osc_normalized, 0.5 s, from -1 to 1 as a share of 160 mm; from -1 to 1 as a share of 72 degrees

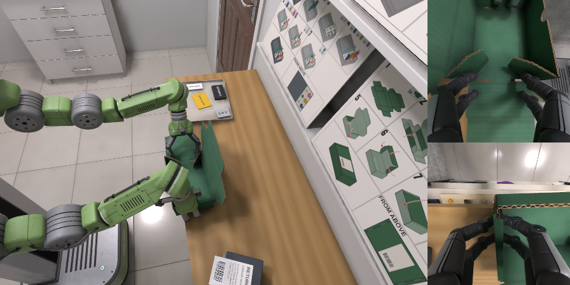R 608 -119 25, 18 2 -98, -4 100 1, 4, tips 18 -10 143, 18 10 143, -18 10 143, -18 -10 143. L 613 105 28, 1 -55 -84, -100 -2 0, 75, tips 18 46 146, 18 -45 147, -18 -46 146, -18 46 147. Base. Camera 585 -443 862, 15 57 -81, 98 -20 4

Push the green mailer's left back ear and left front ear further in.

[0.000, 0.002, 0.000, 0.000, 0.000, 0.000, 1.00, 0.003, 0.019, -0.008, 0.000, -0.027, -0.016, 0.000, -0.034, -0.022, 0.000, 0.029, -0.025, -0.001, 0.155, 0.000, 0.000, 0.000, 0.000, -0.26, 0.001, 0.010, 0.000, 0.000, -0.008, 0.000, 0.000, -0.008, 0.000, 0.000, 0.007, 0.000, 0.000, 0.000, 0.000]
